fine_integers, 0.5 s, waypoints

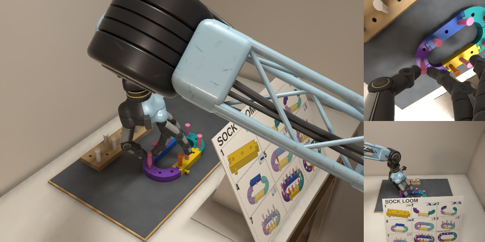R 758 -152 89, -7 -9 -99, -61 -79 11, 9, tips 0 -18 175, 30 94 176, 0 14 178, -30 94 176. Base. Camera 205 522 823, 45 -67 -59, -82 -57 2
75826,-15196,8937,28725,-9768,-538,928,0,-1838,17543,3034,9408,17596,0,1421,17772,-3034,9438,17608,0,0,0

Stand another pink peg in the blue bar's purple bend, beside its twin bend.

75792,-15220,8418,28723,-9776,-533,0,0,-1136,17256,3034,9419,17587,0,412,17370,-3034,9526,17626,4,-1,-1
